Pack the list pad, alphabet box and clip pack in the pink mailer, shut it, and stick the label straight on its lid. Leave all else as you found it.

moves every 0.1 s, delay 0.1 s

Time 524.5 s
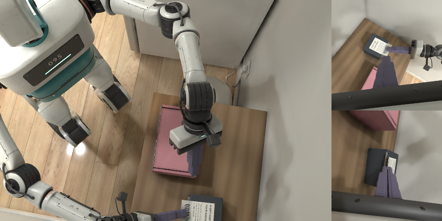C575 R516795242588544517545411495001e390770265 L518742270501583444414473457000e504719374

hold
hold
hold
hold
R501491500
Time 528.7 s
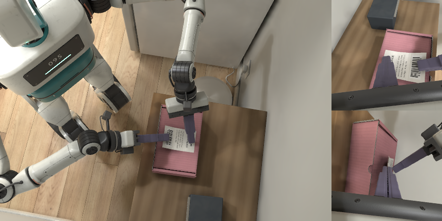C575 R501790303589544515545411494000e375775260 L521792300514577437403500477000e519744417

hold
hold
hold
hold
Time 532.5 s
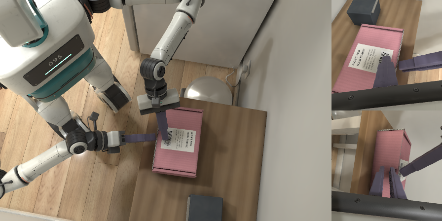C575 R488801305589544515545411494014e362783261 L498793303514577438403500477000e520745414

R474485499 L498467509500500500540
R473481498 L497463515500500500540
R476481497 L496463518500500500540
R483485497 L496466518500500500535
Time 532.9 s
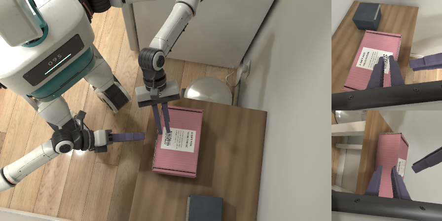C575 R477796305589544515545411494035e352778259 L497779307514577437403500477025e519739417

R489491499 L497471516
R495495500 L497478511e497487507
L498485507e498491505
R500500500 L500493504
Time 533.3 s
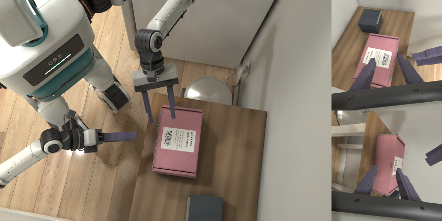C575 R472791304589544515545411494050e348775257 L496766314515576437403500478060e518734421

hold
hold
hold
hold
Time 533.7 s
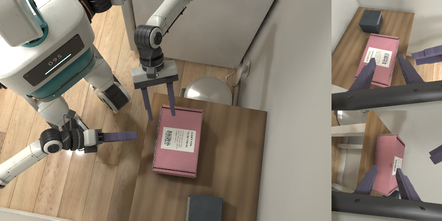C575 R472791304589544515545411494050e347775257 L496765315515577437403500477060e518733422

hold
hold
hold
hold
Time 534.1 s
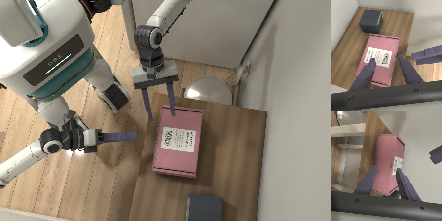C575 R472791304589544515545411494050e347775257 L496765315514577437403500477060e518733422

hold
hold
hold
hold
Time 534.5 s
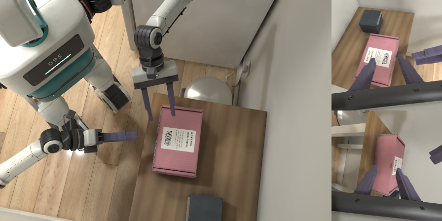C575 R472791304589544515545411494050e347775257 L496765315514577437403500477060e518733422

done
